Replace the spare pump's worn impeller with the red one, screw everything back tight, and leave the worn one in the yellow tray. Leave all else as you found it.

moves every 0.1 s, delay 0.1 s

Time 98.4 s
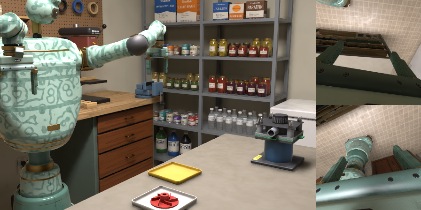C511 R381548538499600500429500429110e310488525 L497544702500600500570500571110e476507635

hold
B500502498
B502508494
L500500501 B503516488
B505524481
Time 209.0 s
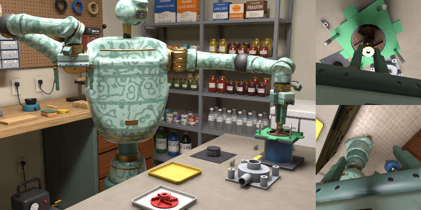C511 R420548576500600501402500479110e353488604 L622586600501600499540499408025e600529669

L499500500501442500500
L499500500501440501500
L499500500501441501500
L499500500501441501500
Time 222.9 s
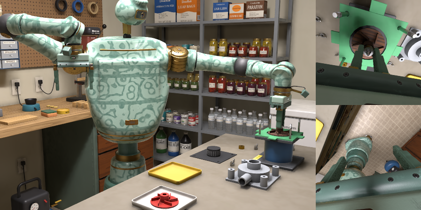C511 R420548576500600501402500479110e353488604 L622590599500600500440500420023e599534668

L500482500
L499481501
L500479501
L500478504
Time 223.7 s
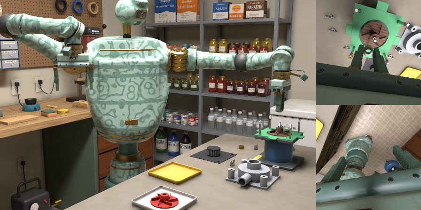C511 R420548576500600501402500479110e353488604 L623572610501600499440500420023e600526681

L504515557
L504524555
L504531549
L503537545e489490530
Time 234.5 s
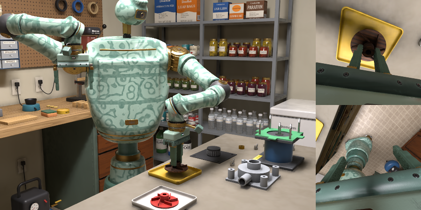C511 R420548576500600501402500479110e353488604 L514616563500600500440499420027e563555617

L499503502
L499504502501500500500
L499504502
L499504502
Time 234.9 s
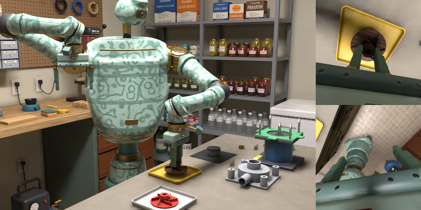C511 R420548576500600501402500479110e353488604 L514618564500600501440500420027e562556617

L500505501500500501500
L500505501
L500504500
L500504500
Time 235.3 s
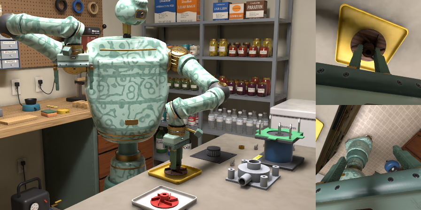C511 R420548576500600501402500479110e353488604 L514620564499600501440500420027e562558618

L500505501
L500505501
L500504500
L500504500
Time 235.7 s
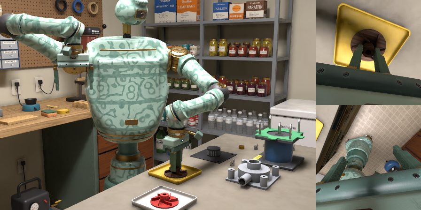C511 R420548576500600501402500479110e353488604 L514622564499600500440500420027e561559618

L500499501
hold
hold
hold
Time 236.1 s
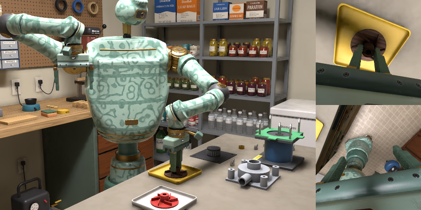C511 R420548576500600501402500479110e353488604 L514622564499600501440500420027e561559618

hold
hold
L500500500500500500515
hold
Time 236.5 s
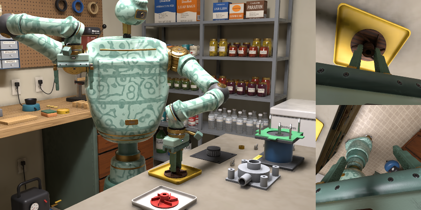C511 R420548576500600501402500479110e353488604 L514622564499600501440500420042e561559618

hold
hold
L500498500
L500494500
L500490500
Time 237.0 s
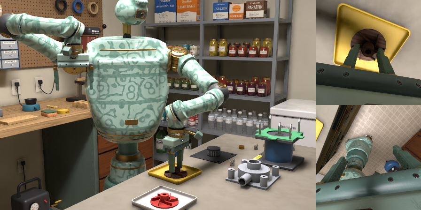C511 R420548576500600501402500479110e353488604 L514621564499600501440500420042e561558618

L500488501
L500488501
hold
L500498500
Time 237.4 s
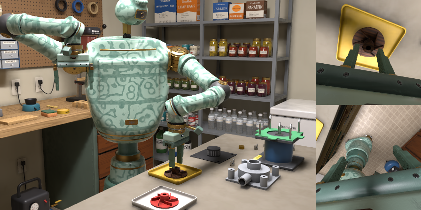C511 R420548576500600501402500479110e353488604 L514617564499600500440500420042e563556618

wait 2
B500500499
B502498490
B506496475
B509493461
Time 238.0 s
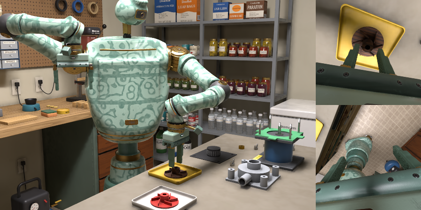C511 R418548577499600501402499481110e350488606 L511617562499600501438500421042e560556613

B512490447
B514489438
B515488432
B515488430
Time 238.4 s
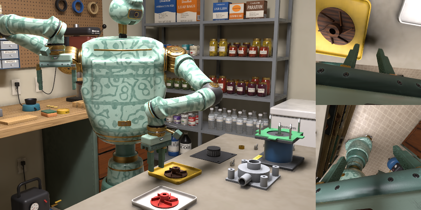C511 R398548579500600501400500498110e336488621 L488617549499600501426500432042e543556589

L500499501 B514488434
B513489441
B511491451
B507494466
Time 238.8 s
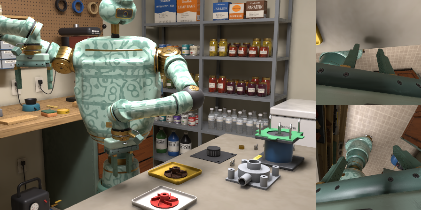C511 R377548586500600501401500517110e324488638 L459617540499600501415500448042e523556570

B504497482
hold
hold
hold
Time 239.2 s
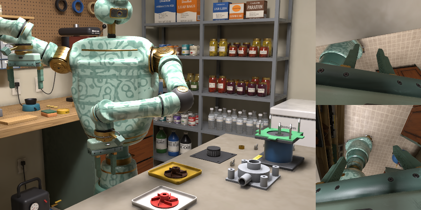C511 R372548588500600501402500522110e323488641 L452617538499600501412500452042e519556567

hold
hold
hold
L502499500500500500503
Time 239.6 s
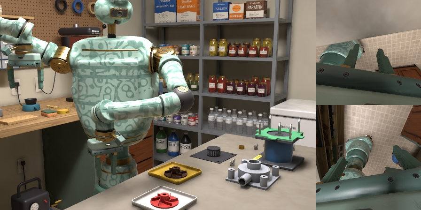C511 R372548588500600501402500521110e323488641 L452617538499600501412500452042e519556567

L507498496
L515496490
L528492481
L540490473
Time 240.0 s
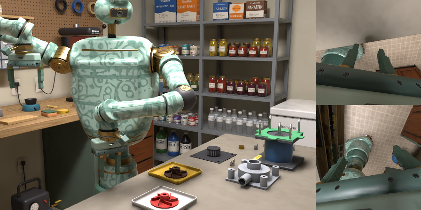C511 R372548588500600501402500521110e323488641 L459615534499600501412500452045e523554567

L546489469
L548489468499500500500
L548491468
L549493468
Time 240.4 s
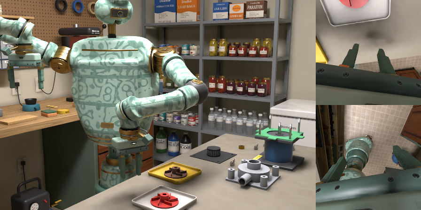C511 R372548588500600501402500521110e323488641 L479611520499600501412500452045e533548568

L549495467
L547498468
L540507474
L529514481
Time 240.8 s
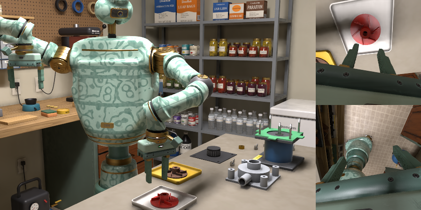C511 R372548588500600501402500521110e323488641 L499611507499600501412500452045e536545568

L516518489
L505517496
L499511500
L499504501
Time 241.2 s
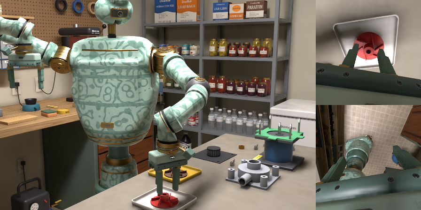C511 R372548588500600501402500521110e323488641 L504617504500600501412500452045e533548568

hold
L500500501499500500500
hold
L500499500
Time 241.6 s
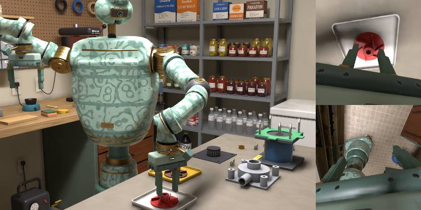C511 R372548588500600501402500521110e323488641 L503618504500600500412500452045e534548568

L499499501
L496502504
L494505507
L496508506
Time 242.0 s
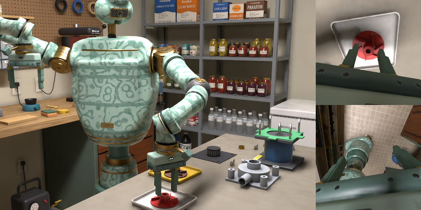C511 R372548588500600501402500521110e323488641 L502619505500600500412500452045e534549568

L498510503
L499507501
L499503500
hold
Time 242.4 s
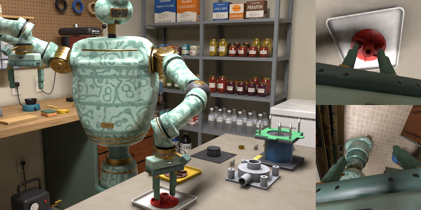C511 R372548588500600501402500521110e323488641 L501622506500600500412500452045e533551569

L500500501
L500500501500500500470
hold
hold
hold
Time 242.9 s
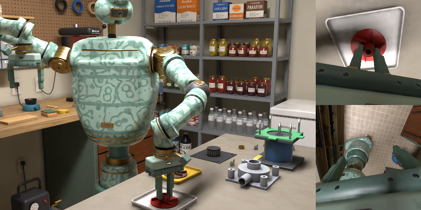C511 R372548588500600501402500521110e323488641 L501622506500600500412500452025e533551569

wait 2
L500493500
L500485500
L501478500
L501472501
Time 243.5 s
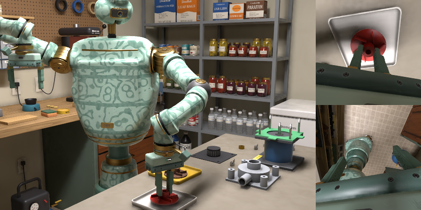C511 R372548588500600501402500521110e323488641 L501617506500600500412500452025e535548569

L500465501
L500461500
L499467500
L500478500
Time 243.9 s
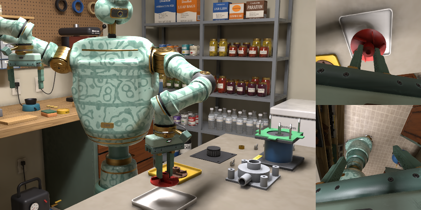C511 R372548588500600501402500521110e323488641 L501602506500600500412500452025e539540568

L500489500
hold
hold
hold
B498501508
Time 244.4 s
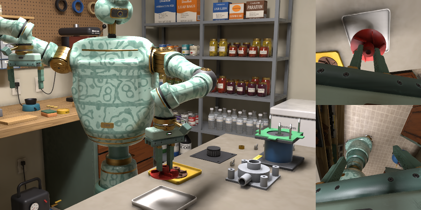C511 R372548588500600501402500521110e323488641 L501599506500600500412500452025e539539568

B495503523
B492506539
B489508552
B487509562
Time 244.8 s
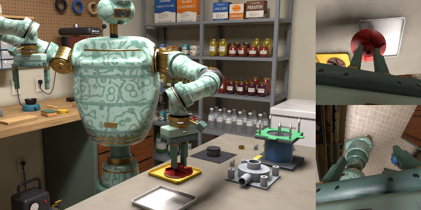C511 R383548583500600501401500511110e329488630 L521599515500600500418500443025e551539580

B486510568
B486510569
B486510568
B487509559
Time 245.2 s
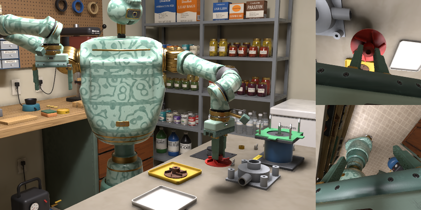C511 R407548576500600501400500490110e343488611 L555599537500600500431500427025e571539608

B489507549
B493505534
B496503518
hold
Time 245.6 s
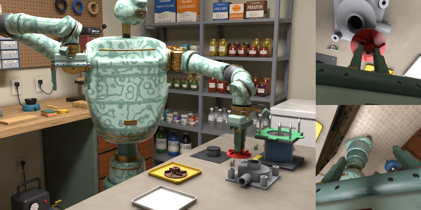C511 R419548575499600501402499480110e352488603 L571599553499600500440499420025e580539624

hold
hold
hold
L500498501
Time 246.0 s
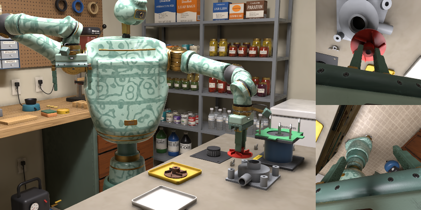C511 R419548575500600501402500480110e352488603 L571599553500600500440500420025e579539624

L501492501
L503483503
L510472510
L518465517
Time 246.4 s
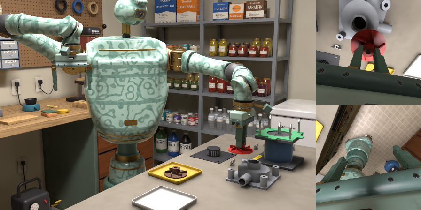C511 R419548575500600501402500480110e352488603 L572592554500600500440500420025e582536626

L527464525
L533468531
L536473533
L538478535
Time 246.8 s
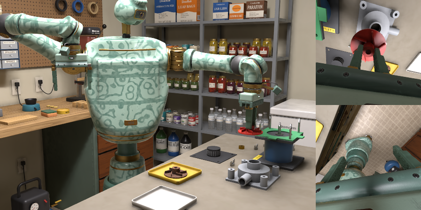C511 R419548575500600501402500480110e352488603 L586579566500600499440499420025e591528639

L540482537
L540486537
L540489537
L541492538
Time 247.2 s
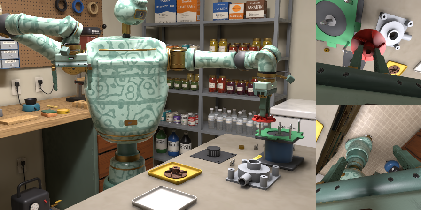C511 R419548575500600501402500480110e352488603 L603573582500600500440500420025e597525654

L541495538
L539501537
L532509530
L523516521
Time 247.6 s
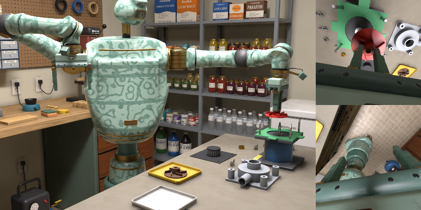C511 R419548575500600501402500480110e352488603 L619573597500600500440500420025e599524666

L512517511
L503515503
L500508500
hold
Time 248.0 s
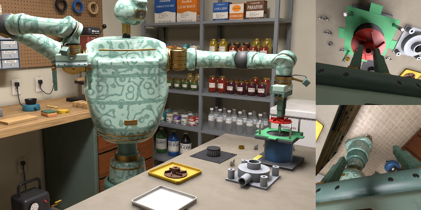C511 R419548575500600501402500480110e352488603 L622580599500600500440500420025e600526668

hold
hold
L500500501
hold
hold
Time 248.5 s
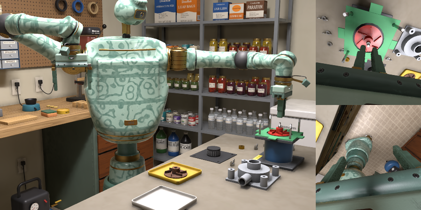C511 R419548575500600501402500480110e352488603 L622580600500600500440500420015e600526668

L500491501
L500483504500500500523
L501477518
L502477534
L504488547
